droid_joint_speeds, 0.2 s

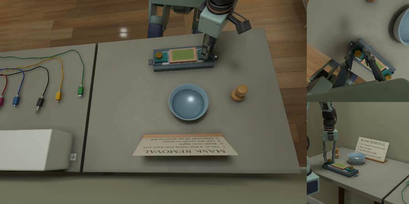R joints -11 11 22 132 -6 39 -34, 317 178 60, 0 0 -100, 95 -32 0, 36. Torso joints 271. Base. Camera 706 162 594, -27 -21 -94, -27 95 -14

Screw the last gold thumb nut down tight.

[0.28, 0.02, 0.31, 0.00, -0.10, 0.02, -1.97, 0.74, 0.000, 0.000, 0.000, 0.00]
